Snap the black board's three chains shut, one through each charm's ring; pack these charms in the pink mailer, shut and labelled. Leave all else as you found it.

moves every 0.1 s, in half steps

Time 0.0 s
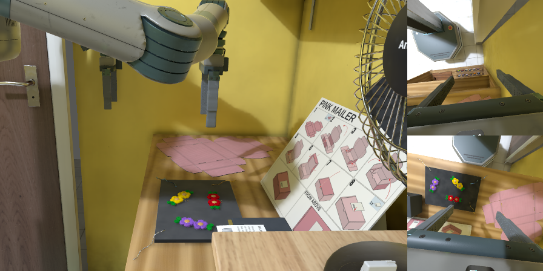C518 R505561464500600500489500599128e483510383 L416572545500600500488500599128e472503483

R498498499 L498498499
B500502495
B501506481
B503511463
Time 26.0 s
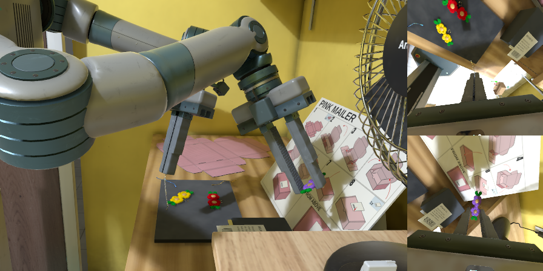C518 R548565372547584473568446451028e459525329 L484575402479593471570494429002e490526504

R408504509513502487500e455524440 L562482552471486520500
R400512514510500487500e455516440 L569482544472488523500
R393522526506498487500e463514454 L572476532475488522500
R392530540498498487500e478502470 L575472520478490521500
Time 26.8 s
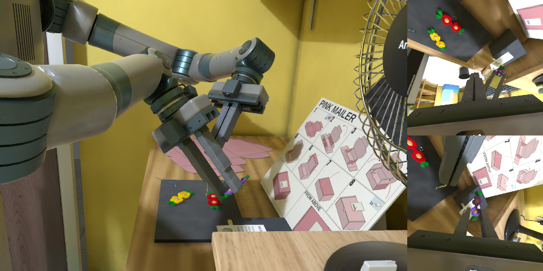C518 R515576383561575473559435452028e452525318 L508567410463574443580495440002e486531519

R435564545482500487500e549474562 L540484496487494513500
R447574545481500489500e555478583 L535484493487494513500
R462580547481502489500e560482602 L525486485487496513500
R475582548478502489500e558494620 L516488477487496513500
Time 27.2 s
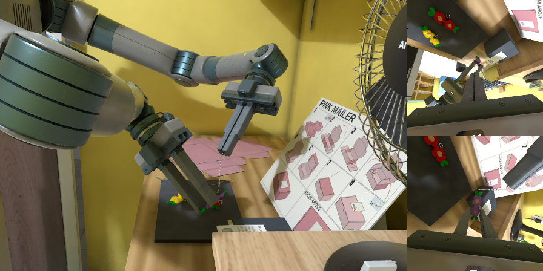C518 R507587390566567466554426459028e461521331 L513565409459567438582497443002e487532516

R485568547476504485500e555498636 L502498471490496513500
R485546547470506480500e550502652 L486508468490496513500
R488520539473508479500e539498636 L479514473492496509500
L483514485
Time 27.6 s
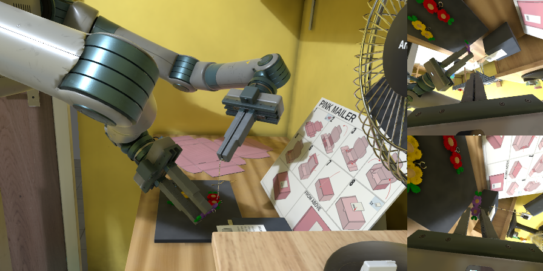C518 R505596398571554455545416470028e470521354 L513566404456560433583500445002e486536512

R495498511 L490512494
L495510497
R497500498500500500500 L498508496
hold
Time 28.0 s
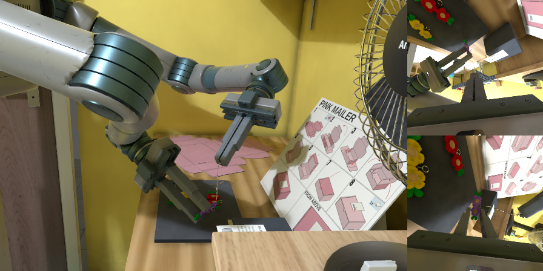C518 R504596399572550452542414472028e471521359 L512568403455559432584500445002e485538512

hold
hold
hold
R498498499
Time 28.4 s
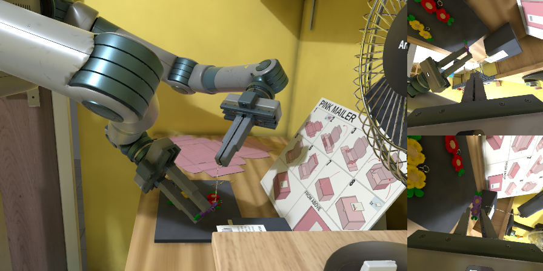C518 R504596399572550452542414472028e471521359 L512568404456559432584500445002e485538512

R499498497
L497498498
R499498497
hold
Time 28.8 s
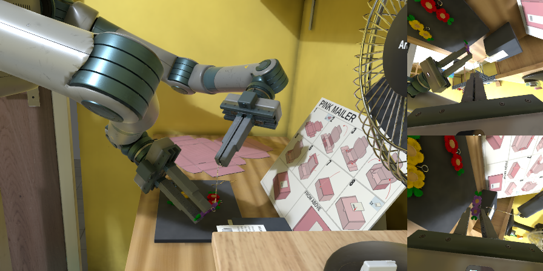C518 R505596399572550452542414472028e471521359 L512568403456559432584500445002e485538512

hold
hold
R500498500e502494504 L498508499
Re506484506 L498516499
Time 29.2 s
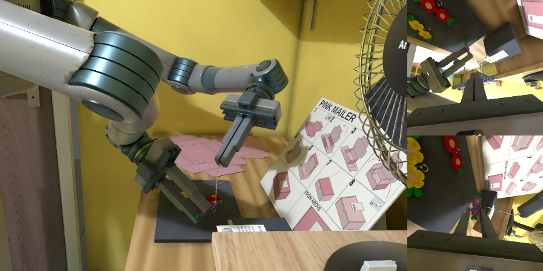C518 R505596399572550452542414472028e471521359 L512569403456559432584500445002e485538512

R500498500 L497522498
R500498500 L496520500
L496518500
L497520501
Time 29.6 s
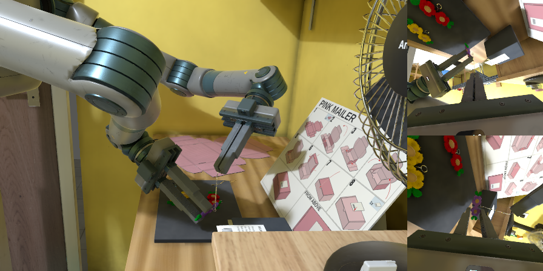C518 R505596399572550452542414472028e471519360 L511573403455559432584500445002e484540512

Re502492504 L498534499
R498500499e505486510 L498550499
R498502499e508478514 L498562499
R496504500502500501500e508476514 L496564502
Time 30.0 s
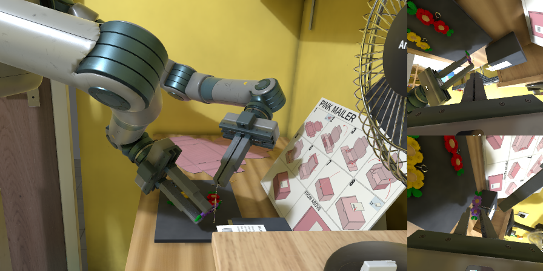C518 R505597399572550452542414472028e472517362 L511581403455559432584500445002e483543511

R485504510508500510500e508470507 L487552511
R472508516514500520500e504472493 L477534519
R467512520517500529500 L474524524
R469512516521500534500 L477518523
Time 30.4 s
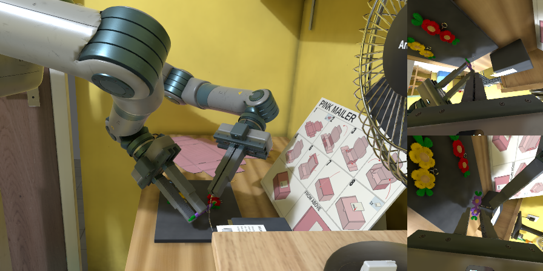C518 R501599401566561456551421466028e473513362 L509588406456559432584500445002e480547514

R475512515523500535500 L479520523
R476512513523500535500 L481520519
R476514513523500535500 L484520518
R476514513523500535500e485498440 L483520520
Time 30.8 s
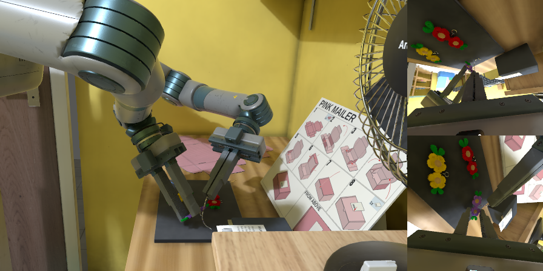C518 R497601404551579466566438457028e472510353 L506591410456559432584500445002e478549518

R477512512523500535500e482506437 L483520520
R478514513524500533500e481506442 L482522517
R479512511524500533500 L483520516
R479512511524500533500 L483522516
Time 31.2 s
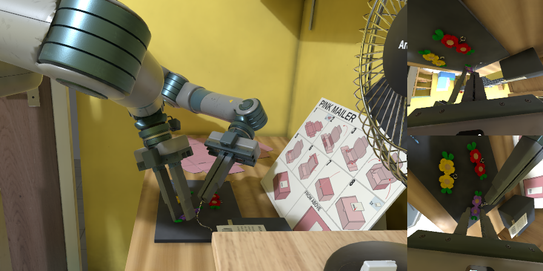C518 R494603406534591477576459450028e469510344 L503595413456559432584500445002e476551521

R478512513523500535500 L483522516
R478514513523500535500 L483522516
R482512510522500532500 L484520514
R483510508522500530500 L486518512
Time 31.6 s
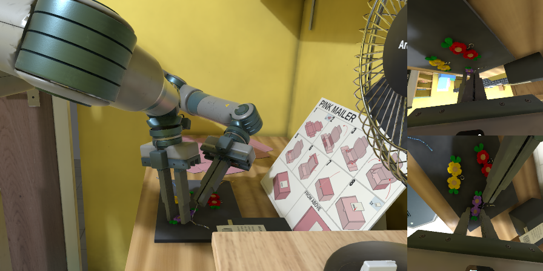C518 R491606408515598489582482446028e466511337 L501599415456559432584500445002e474553524

R484510507522500530500 L487518511
R486510508520500529500 L488516509
R490508505514500520500 L491512506
hold
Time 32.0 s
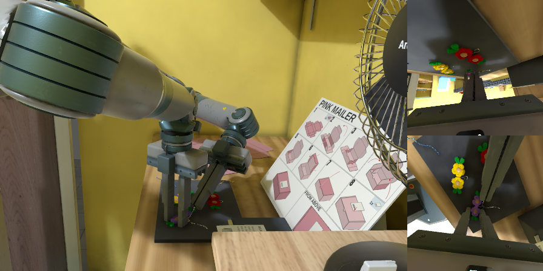C518 R489607409501600500583499445028e464514332 L500602417456559432584500445002e472555525

hold
hold
hold
R496502502500500500515 L492500505
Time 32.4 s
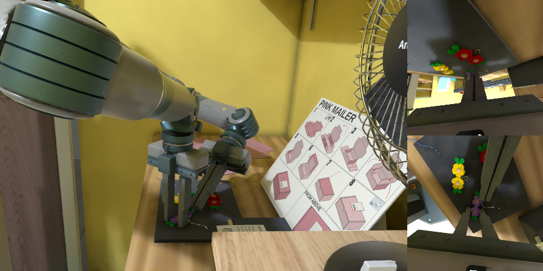C518 R489607409500600500583500445029e464514332 L499602417456559432584500445002e472555525

R496498502 L488502509
R496484500 L483506513
R498468499500504500500 L483506513
R506462490502532501500 L485506510
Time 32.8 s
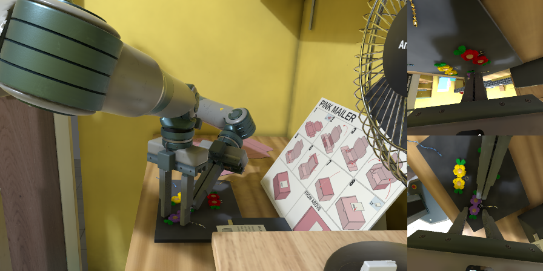C518 R489606409500600500583500444043e464513332 L498603419456559432584500445002e471555528

R513468482503562502500e492488479
R519478476505586503500
R522486476506596506500
R522490479506598506500
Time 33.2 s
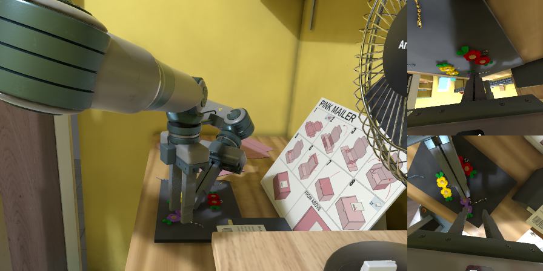C518 R492601406499600503553503415043e462512328 L497603419456558432584500445002e470556528

R524494480503598507500
R525496485502598508500
R525498490502598508500
R528500496502598508500e500512504 L497502501
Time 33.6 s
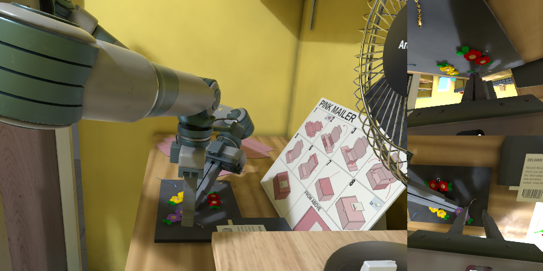C518 R497601403496600507491506401043e460515326 L497603419456558432584500445002e470556528

R528502503499598509500
R530504509499598509500
R527508514500598512500
R526514516500598512500
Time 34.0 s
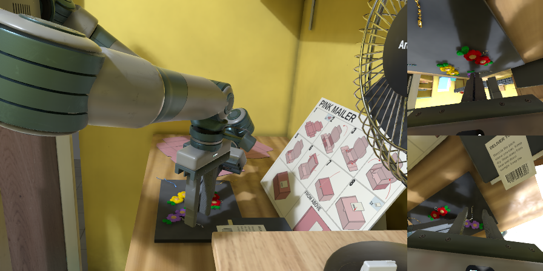C518 R501602404495599509444504418043e461517328 L497603419456558432584500445002e470556528

R523516516498592511500
R516512512498566508500
hold
hold
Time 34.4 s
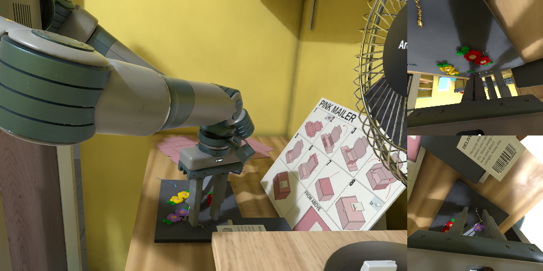C518 R505604406493599510414500449043e461520331 L497603419455558432584500445002e470556528

hold
hold
R491504504501500498471
R486512508
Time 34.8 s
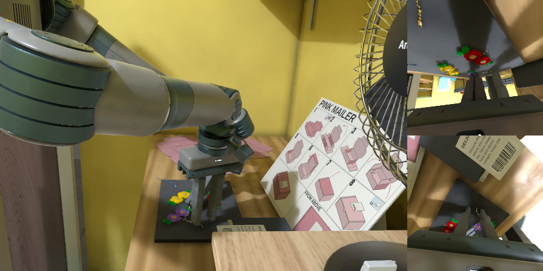C518 R504604407494599511414500449015e461520331 L497603419455558432584500445002e470556528

R486516508501502498500
R491516506
R495512504
R497506501
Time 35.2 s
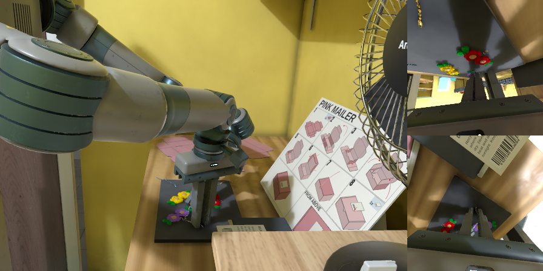C518 R503607408494599511414501450014e461522331 L497603419455558432584500445002e470556528

hold
hold
hold
hold
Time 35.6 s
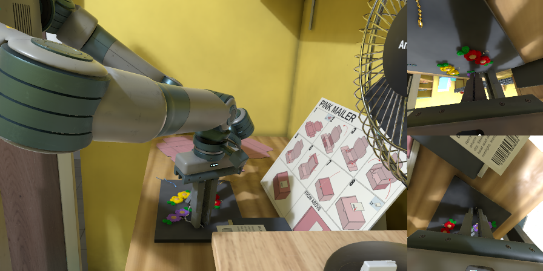C518 R503607408494599511414501450014e461522331 L497603419455558432584500445002e470556528

hold
R498500499500500500497
R498500499500500500496
R498500499
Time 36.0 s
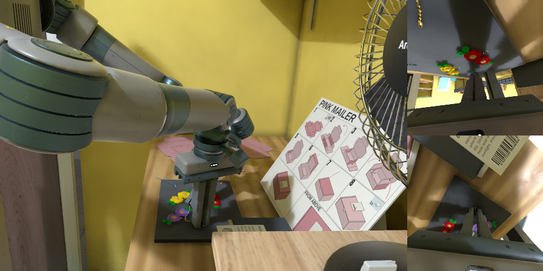C518 R503607408494599511414501450010e461522331 L497603419455558432584500445002e470556528

R498500499500500500497
hold
R498500499500500500497
hold
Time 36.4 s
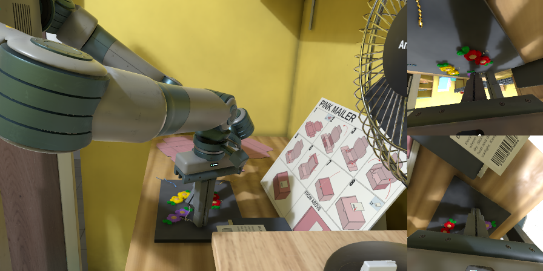C518 R503607408494599511414500450001e461522331 L497603419455558432584500445002e470556528

hold
hold
hold
R497502501500500500535
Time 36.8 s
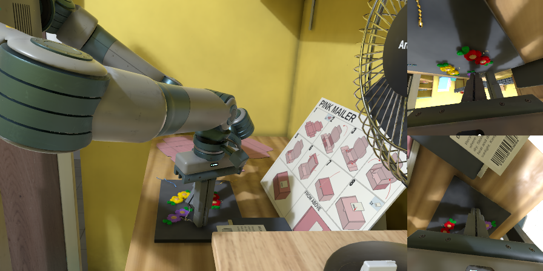C518 R503607408494599511414500450001e461522331 L497603419455558432584500445002e470556528

hold
R497502501
hold
R498496499
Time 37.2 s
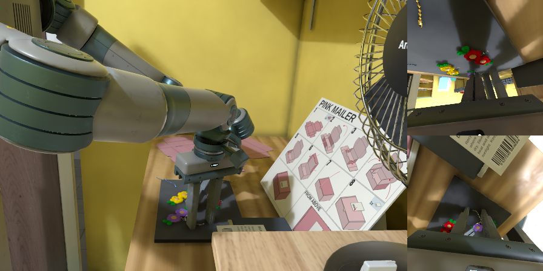C518 R503607408494599511414500450036e461522331 L497603419455558432584500445002e470556528

R498490499
R498484499
R497478501
R497480501
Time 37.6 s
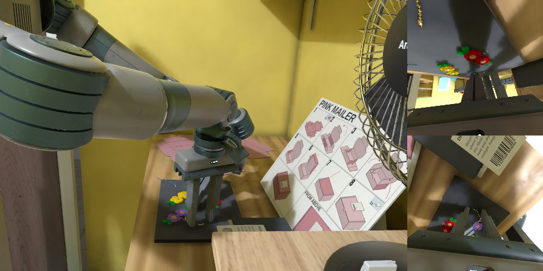C518 R503605408494599511414500450036e461521330 L497603419455558432584500445002e470556528

hold
R500492500
hold
hold
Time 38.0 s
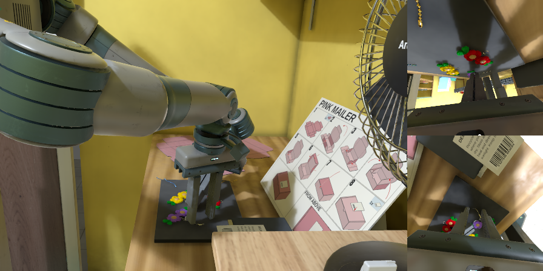C518 R503604408494599511414500450036e461520330 L497603419455558432584500445002e470556528

hold
hold
hold
hold
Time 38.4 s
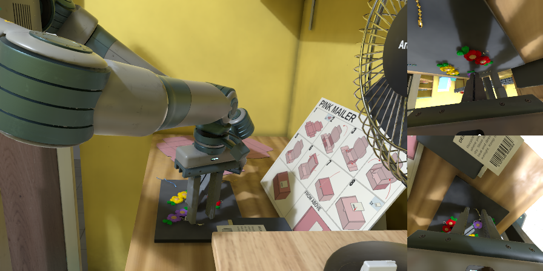C518 R503604408494599511414500450036e461520330 L497603419455558432584500445002e470556528

hold
hold
hold
hold
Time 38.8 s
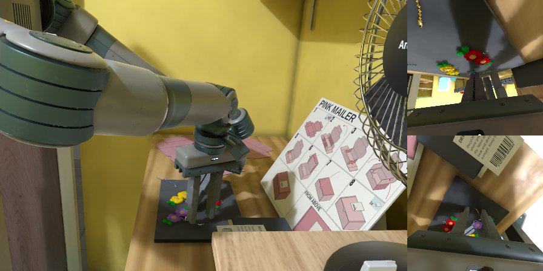C518 R503604408494599511414500450036e461520330 L497603419455558432584500445002e470556528

hold
hold
hold
hold
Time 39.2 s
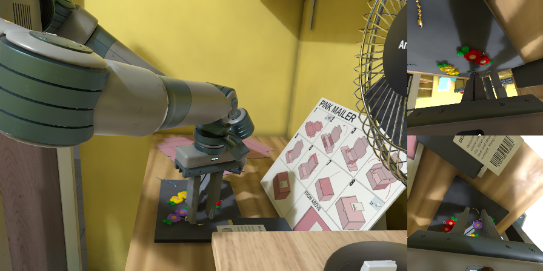C518 R503604408494599511414500450036e461520330 L497603419455558432584500445002e470556528

hold
hold
R501500498497470489478
R504500500496442479500e504486500
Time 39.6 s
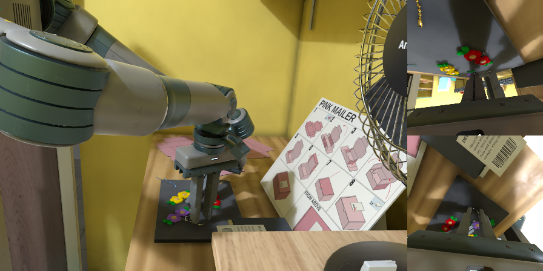C518 R503604408496599510418502443014e461520330 L497603419455558432584500445002e470556528

R508502502493420473500
R509502501492412471500
R509502501489410472500
R509500501486410473500
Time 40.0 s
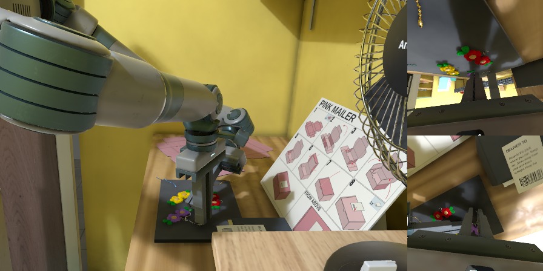C518 R505604408508599506457509410014e462517330 L497603419455558432584500445002e470556528

R509502501483412473500e509476508
R508506502480416476500
R506510501484436481500
R503516502488458488500
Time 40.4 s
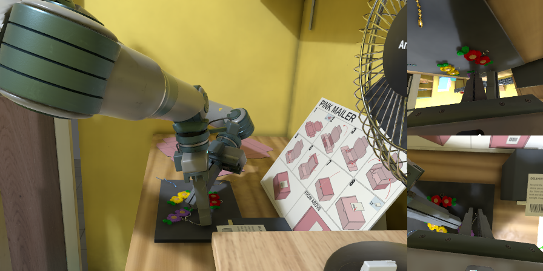C518 R506606408520598502501502400014e463514332 L497603419455558432584500445002e470556528

R501514498
hold
hold
hold
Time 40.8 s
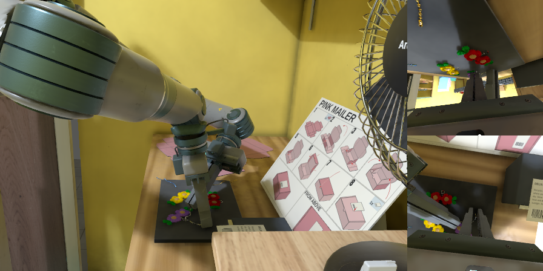C518 R507607408521598502507500400014e464514332 L497603419455558432584500445002e470556528

hold
R499500497500500500486
hold
hold
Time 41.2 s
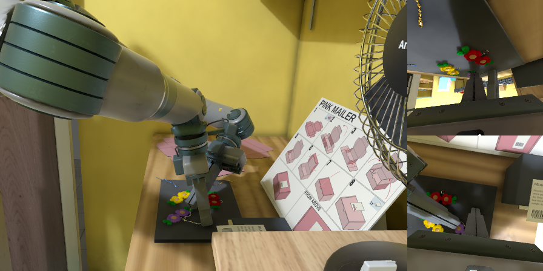C518 R507607408521598502508500400001e464514332 L497603419455558432584500445002e470556528

hold
hold
R499498497500504500500
R501498494500520500500
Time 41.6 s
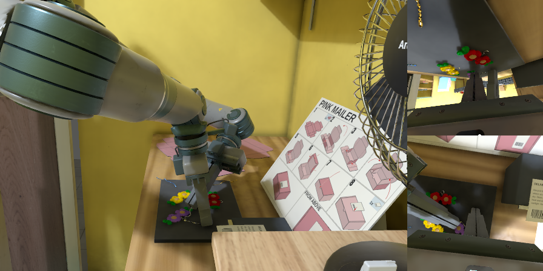C518 R507607408521598502507500400001e463514332 L497603419455558432584500445002e470556528

R504498486500536500500
R506496483500548500500
R507496481500552500500
R507496481500554500500
